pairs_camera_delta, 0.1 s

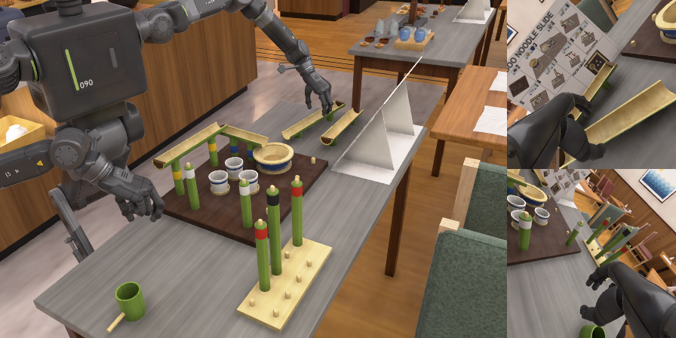R -255 106 1013, 7 84 54, 100 -8 1, 37, tips 15 21 125, 24 72 126, 6 73 125, -10 41 66, -22 39 59. L 239 -225 1658, 11 81 57, -67 -37 65, 62, tips 15 -8 124, 24 -85 126, 6 -85 126, -10 -40 66, -21 -39 60. Base. Camera 801, -6 -84 -54

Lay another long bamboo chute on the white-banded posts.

R: position x=+0 y=+0 z=+0 thumb thumb_x=+0 thumb_y=+0 thumb_z=+0 index index_x=+0 index_y=+0 index_z=+0 middle middle_x=+0 middle_y=+0 middle_z=+0 ring ring_x=+0 ring_y=+0 ring_z=+0 little little_x=+0 little_y=+0 little_z=+0 | L: position x=+0 y=+1 z=+2 grip=+1 thumb thumb_x=+0 thumb_y=+0 thumb_z=+0 index index_x=+0 index_y=+0 index_z=+0 middle middle_x=+0 middle_y=+0 middle_z=+0 ring ring_x=+0 ring_y=+0 ring_z=+0 little little_x=+0 little_y=+0 little_z=+0 | base forward=+0 left=+0 turn_left=+0.0
